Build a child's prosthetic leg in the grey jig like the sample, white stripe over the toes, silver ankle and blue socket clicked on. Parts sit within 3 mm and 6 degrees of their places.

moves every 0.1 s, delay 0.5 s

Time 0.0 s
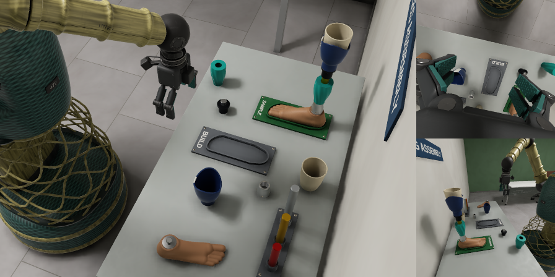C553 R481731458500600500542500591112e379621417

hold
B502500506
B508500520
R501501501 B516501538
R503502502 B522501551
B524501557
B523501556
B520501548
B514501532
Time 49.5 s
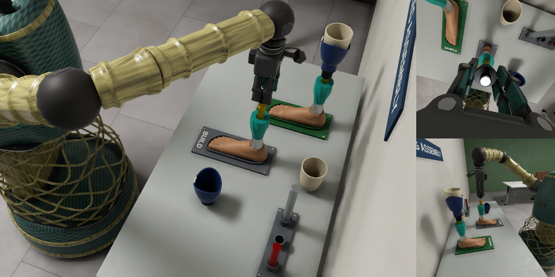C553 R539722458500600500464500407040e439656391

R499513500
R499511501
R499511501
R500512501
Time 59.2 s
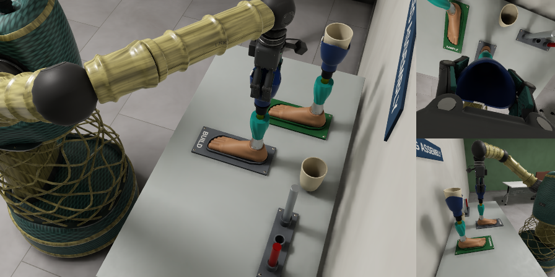C553 R539715458501600500466500406078e437654392

R501522499
R502520498
R502520499
hold
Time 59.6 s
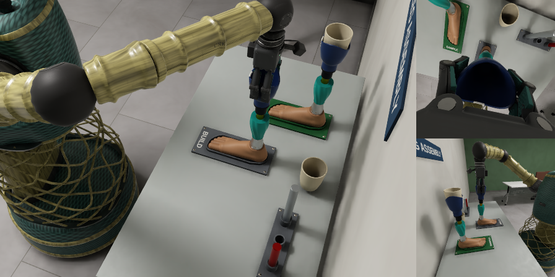C553 R538716458501600500466500406078e437654392

hold
R502510498
R502502498
R501497499
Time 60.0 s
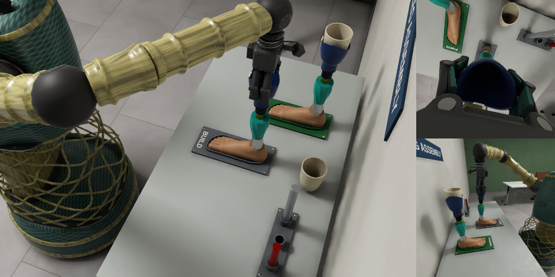C553 R538716458501600500466501406078e437655391

R500493501
R499493501
hold
R500499500
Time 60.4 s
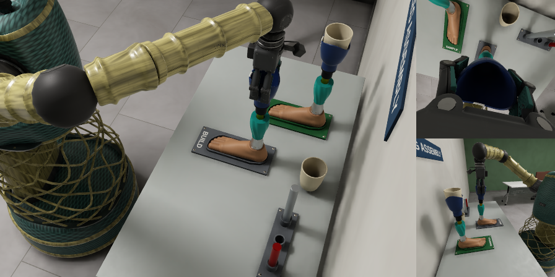C553 R539716458500600500466500406078e437655392

hold
hold
R500501501
R500503500
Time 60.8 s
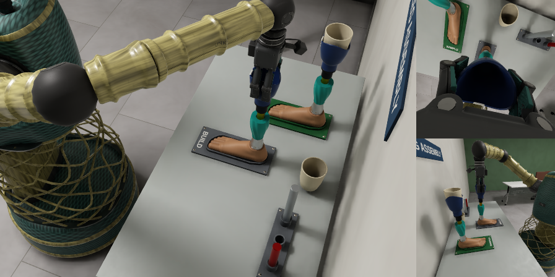C553 R539715458501600500466500406078e437654392

R500504500
R500504500
hold
R500501500500500500533
hold
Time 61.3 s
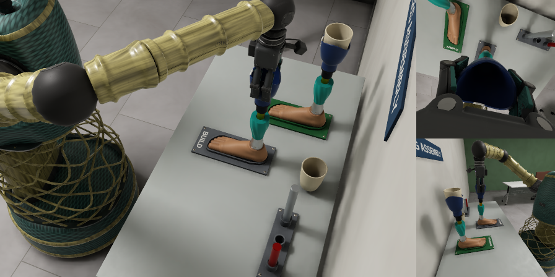C553 R539715458501600500466500406078e437654392

R500500501
hold
hold
hold
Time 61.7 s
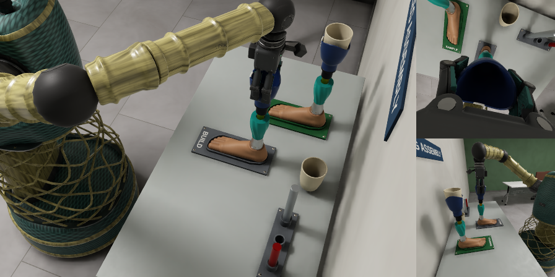C553 R539716458500600500466500406078e437654392

hold
hold
R499486500
R500471500e497493504
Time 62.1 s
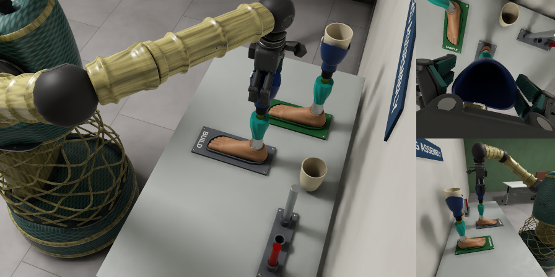C553 R539716458500600500466500406112e437654392

R502460499e498492507
R508461495e500492511
R521479486e508501510
R533502478500501500485e518512508
R538520474
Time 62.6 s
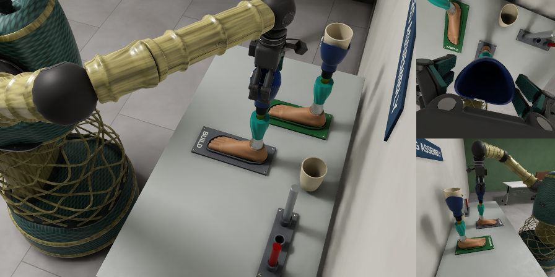C553 R539710458500600500466500406112e437652393

R537529475
R534533478
R532537480
R529541480e521526502
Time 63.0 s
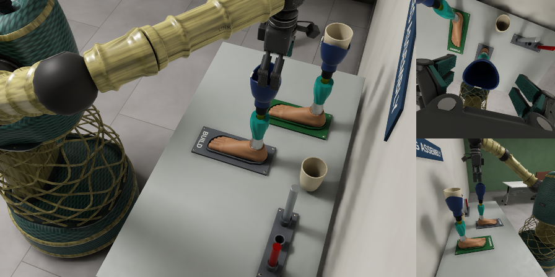C553 R549702450500600500465500406108e440653397

R527543481e519528500
R524545484e517526501
R521547486e516526501
R517549489e514526499
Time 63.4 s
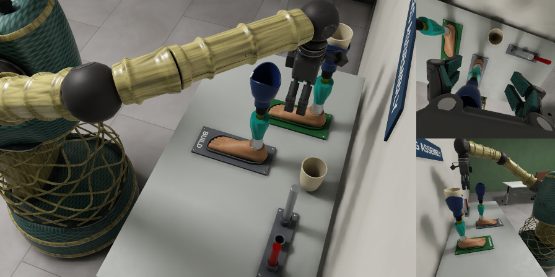C553 R562714442500600501465500406097e449662400

R513550491500501500500e512525498
R510549493e510523498
R506545496e507519497
R502535499e505516496
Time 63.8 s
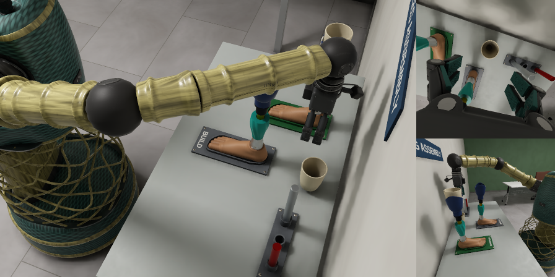C553 R573734434500600500465500406097e457675400

R501522500
R500511500
hold
hold
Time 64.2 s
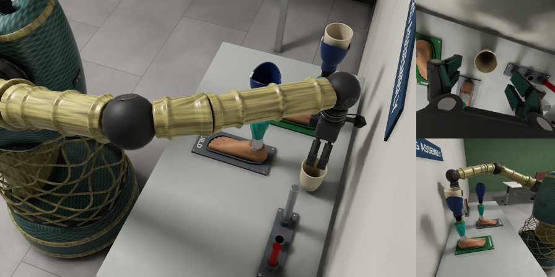C553 R578756431499600500464500407097e462685400

hold
hold
R499508501
R499516501
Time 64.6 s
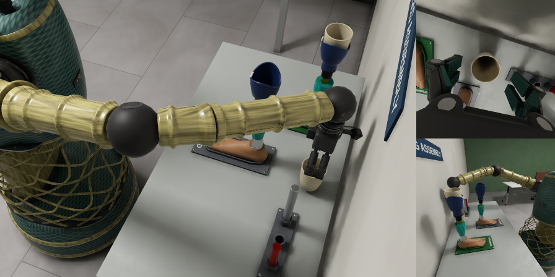C553 R578762431500600500464500407097e463688399

R499518500
R500516500
R500512500
R500510500
R500506500
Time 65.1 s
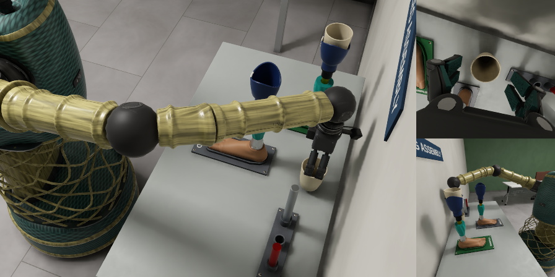C553 R578764431500600500465500407097e463689399

R500502501
R500500501
R500500501500500500472
hold
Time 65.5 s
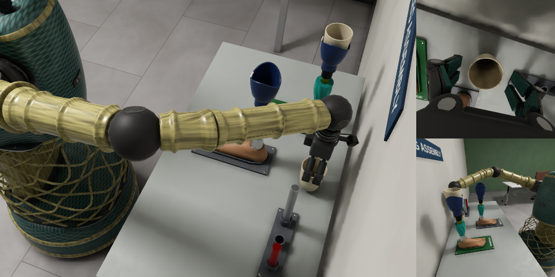C553 R578771431500600500465500407097e464691398

hold
R499499500
hold
R500499500
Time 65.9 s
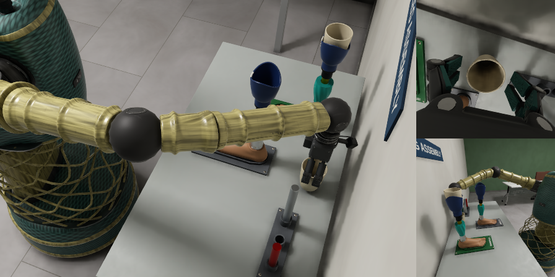C553 R578772431500600500464500407097e464691398

hold
hold
hold
R500485500e498496499
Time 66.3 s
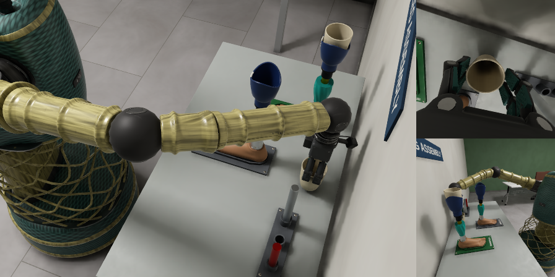C553 R578772431500600500464500407071e464691398

R500469500e496489501
R499455501e495483503
R498449502
R498447502
R497447502
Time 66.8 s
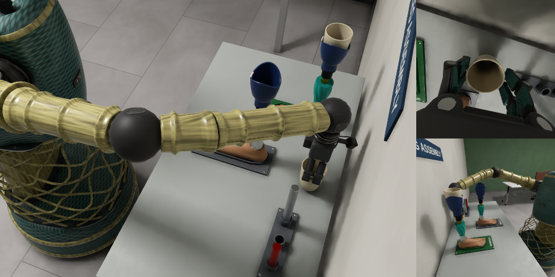C553 R578770431500600500465500407071e464691398

R497446502e495480508
R497447503e496482509
R496448503e495481511
R494447505e495480512
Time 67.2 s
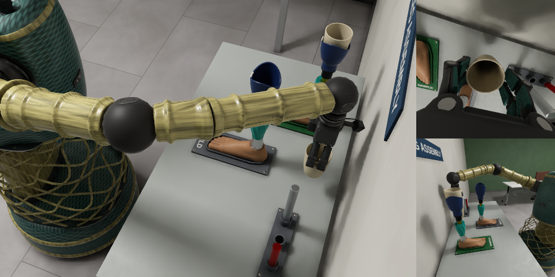C553 R577748432500600500464500407071e461682400

R492447506e495481512
R492448507e495481513
R490449508e494480513
R487449509e493480512
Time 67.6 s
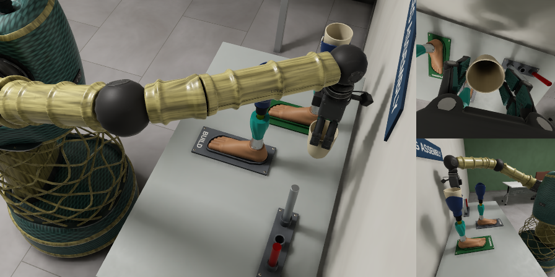C553 R575722433500600501464500407071e459673404

R484450511e491480511
R481453514e489479509
R476456517e485477505
R471461520e481477501
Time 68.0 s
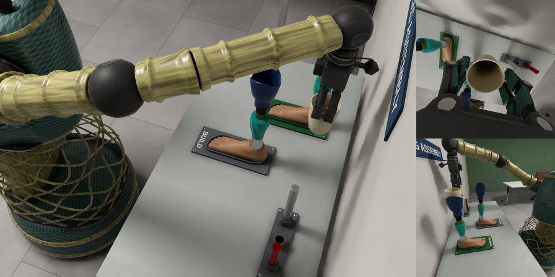C553 R572702435500600501464500407071e456664409

R466469523e477477495
R462477527e475478490
R461489528e475482486
R464501526e477487484
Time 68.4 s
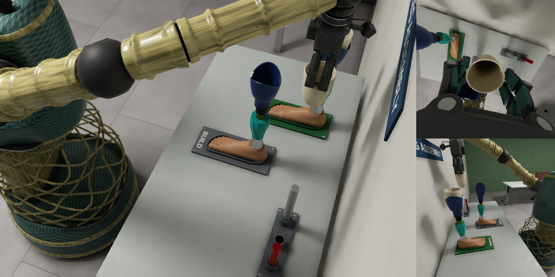C553 R563680441500600500464500407071e450654413

R474510518e485494486
R485514510
R495510505
hold
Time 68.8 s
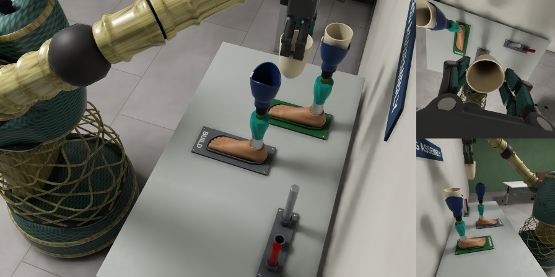C553 R547670452500600500464500407071e439645409

R500500501500500500500
hold
R499502500
R499513499
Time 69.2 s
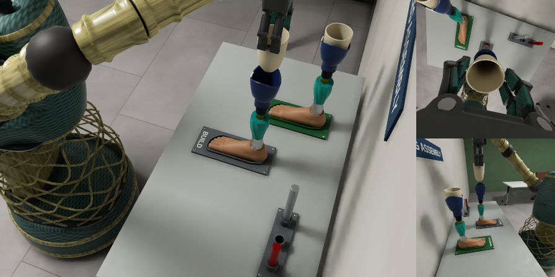C553 R540675458500600500464500407071e435643404

R499526499
R499534499
R499536500
R500529500e503510489
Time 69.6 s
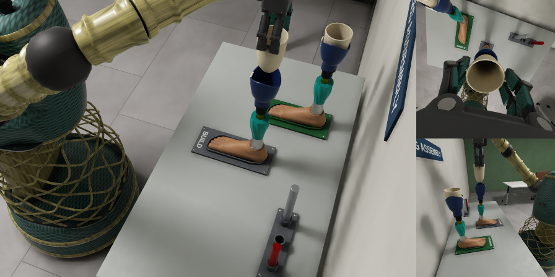C553 R539675458500600500464500407071e434643404

R500522500
R500519501
R499516501
R500512501
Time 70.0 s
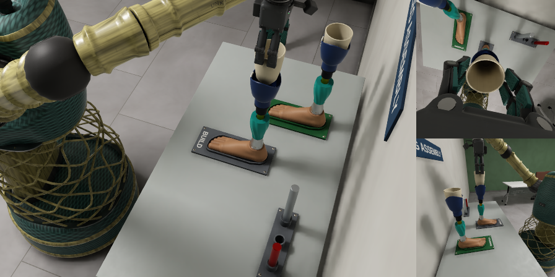C553 R539689457500600500464500407071e434646399

R500509500
R500505500
hold
hold
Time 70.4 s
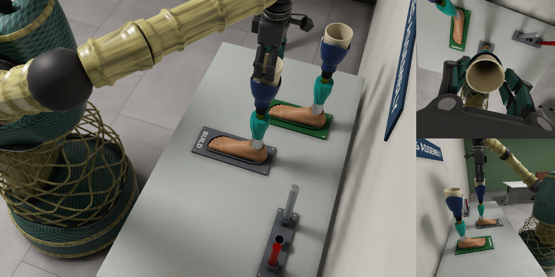C553 R539699458500600500464500407071e435649396

R499501501500500500525
hold
R500500500
hold
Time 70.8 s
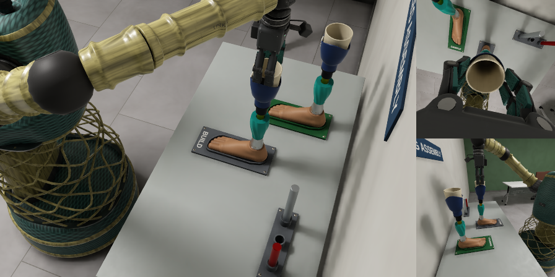C553 R539700457500600500464500407071e436649396

R500498500
R499488501
R498476501
R491466501e493491503
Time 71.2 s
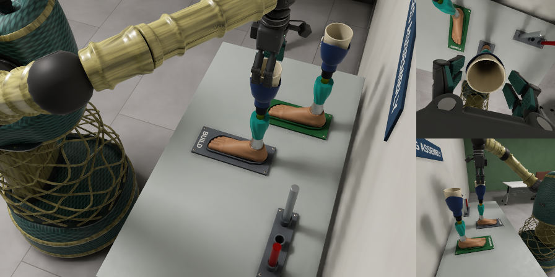C553 R539701457500600500464500407097e435649395

R483462501
R472468500
R464477500
R461489500
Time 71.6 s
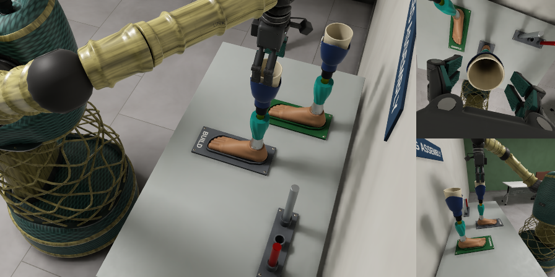C553 R539696458500600500464500407097e435648397

R464500501e477497481
R473506501
R482507500
R490504501
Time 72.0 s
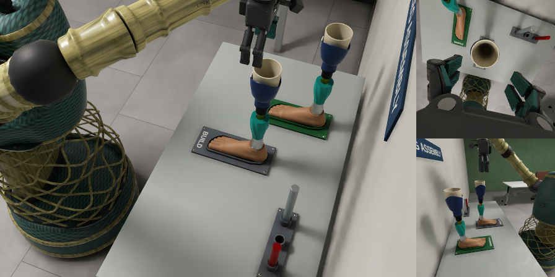C553 R527682458501600500464500407097e426642394

hold
hold
hold
hold
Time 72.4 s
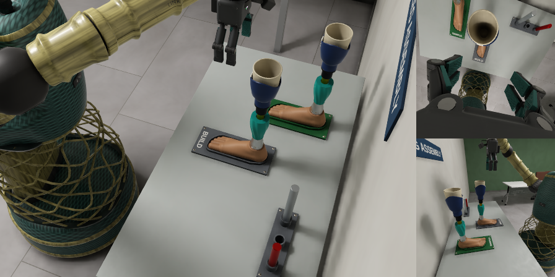C553 R514683458501600500464500407097e418641387

hold
hold
hold
hold
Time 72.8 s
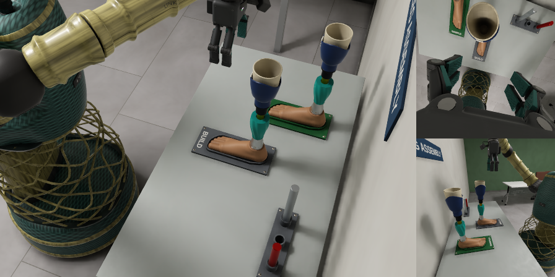C553 R514683458500600500464500407097e417641387

hold
hold
hold
hold
